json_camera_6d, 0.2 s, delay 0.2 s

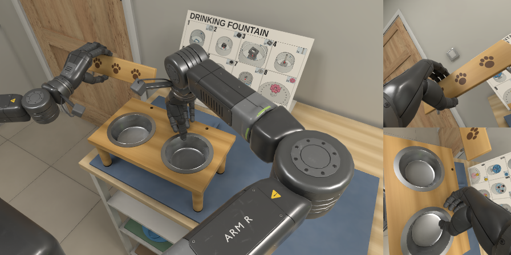R -30 10 743, 13 87 47, -31 -41 86, 32, tips 15 22 124, 21 69 124, 4 70 124, -12 69 121, -28 71 110. L -254 -187 851, 46 -22 86, -21 91 35, 54, tips 16 -9 124, 22 -79 125, 4 -78 125, -13 -78 121, -27 -74 109. Base. Camera 681, -2 -70 -71
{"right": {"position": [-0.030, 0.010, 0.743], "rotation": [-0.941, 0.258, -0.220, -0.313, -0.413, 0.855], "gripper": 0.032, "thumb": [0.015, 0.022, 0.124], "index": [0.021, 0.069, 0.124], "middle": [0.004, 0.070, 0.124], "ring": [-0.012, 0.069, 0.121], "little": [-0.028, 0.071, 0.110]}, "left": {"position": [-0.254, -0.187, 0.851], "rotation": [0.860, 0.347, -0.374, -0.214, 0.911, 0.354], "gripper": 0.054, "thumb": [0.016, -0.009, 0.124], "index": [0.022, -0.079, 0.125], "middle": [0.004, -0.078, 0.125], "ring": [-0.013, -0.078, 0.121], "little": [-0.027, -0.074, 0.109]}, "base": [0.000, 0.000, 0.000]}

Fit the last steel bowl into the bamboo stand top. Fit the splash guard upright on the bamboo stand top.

{"right": {"position": [-0.031, 0.008, 0.746], "rotation": [-0.941, 0.258, -0.221, -0.314, -0.413, 0.855], "gripper": 0.046, "thumb": [0.015, 0.020, 0.124], "index": [0.020, 0.084, 0.124], "middle": [0.005, 0.077, 0.125], "ring": [-0.012, 0.075, 0.121], "little": [-0.028, 0.077, 0.109]}, "left": {"position": [-0.254, -0.187, 0.851], "rotation": [0.860, 0.346, -0.375, -0.213, 0.911, 0.353], "gripper": 0.039, "thumb": [0.018, -0.037, 0.120], "index": [0.021, -0.064, 0.124], "middle": [0.004, -0.070, 0.123], "ring": [-0.012, -0.076, 0.121], "little": [-0.027, -0.074, 0.109]}, "base": [0.000, 0.000, 0.000]}
